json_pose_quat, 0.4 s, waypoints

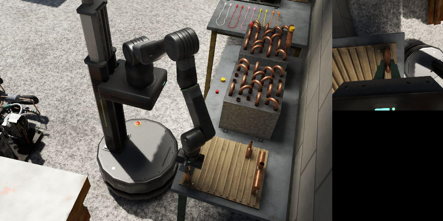R 449 -388 56, 0 0 -100, -100 1 0, 14. Base. Camera 601 -1128 1254, -23 64 -73, 94 33 0
{"arm": {"position": [0.449, -0.388, 0.056], "rotation": [0.000, -0.705, 0.709, -0.002], "gripper": 0.014}, "base": [0.000, 0.000, 0.000]}

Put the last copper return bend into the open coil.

{"arm": {"position": [0.493, -0.277, 0.159], "rotation": [-0.001, -0.576, 0.818, 0.000], "gripper": 0.000}}
